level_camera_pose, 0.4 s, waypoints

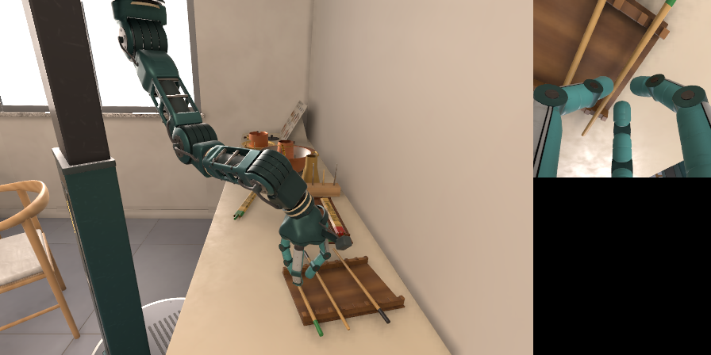R 75 398 487, 0 100 0, -98 0 -22, 20, tips 0 -19 152, 16 9 153, -16 9 153. Base. Camera 460, 0 35 94, 100 -1 0
R519599372500600500402500478020t500500500i500500500m500500500 B500500500

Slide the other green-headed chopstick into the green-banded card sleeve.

R519606371500600500402500478020m500500499
